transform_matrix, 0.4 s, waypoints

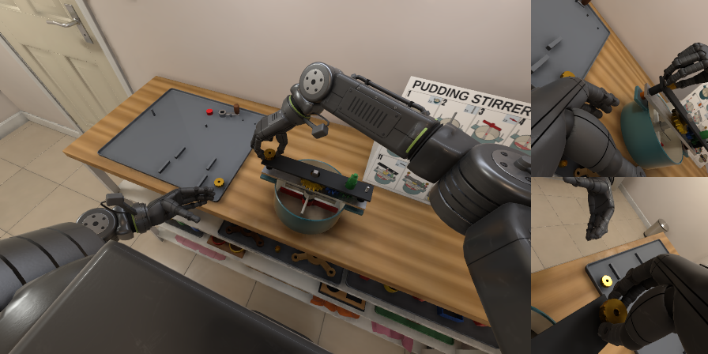R 470 179 161, -1 -1 -100, -41 91 0, 22, tips 13 22 105, 20 56 105, 5 56 105, -8 34 55, -18 33 49. L 299 266 126, 29 -96 -3, -89 -29 36, 81, tips 13 10 103, 18 -89 104, 3 -90 105, -11 -90 102, -24 -88 86. Base. Camera 120 33 588, 53 24 -81, 41 -91 0
right matrix: -0.910 -0.414 -0.006 0.470 -0.414 0.910 -0.007 0.179 0.008 -0.004 -1.000 0.161; gripper: 0.022; thumb: 0.013 0.022 0.105; index: 0.020 0.056 0.105; middle: 0.005 0.056 0.105; ring: -0.008 0.034 0.055; little: -0.018 0.033 0.049
left matrix: 0.353 -0.888 0.294 0.299 0.078 -0.285 -0.955 0.266 0.932 0.360 -0.032 0.126; gripper: 0.081; thumb: 0.013 0.010 0.103; index: 0.018 -0.089 0.104; middle: 0.003 -0.090 0.105; ring: -0.011 -0.090 0.102; little: -0.024 -0.088 0.086
base: 0.000 0.000 0.000

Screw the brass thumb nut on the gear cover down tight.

right matrix: -0.986 0.165 -0.010 0.470 0.165 0.986 -0.005 0.178 0.009 -0.007 -1.000 0.161; gripper: 0.004; thumb: 0.015 0.046 0.096; index: 0.019 0.046 0.102; middle: 0.005 0.047 0.102; ring: -0.008 0.034 0.051; little: -0.017 0.033 0.047
left matrix: 0.353 -0.888 0.294 0.299 0.077 -0.286 -0.955 0.265 0.933 0.360 -0.033 0.126
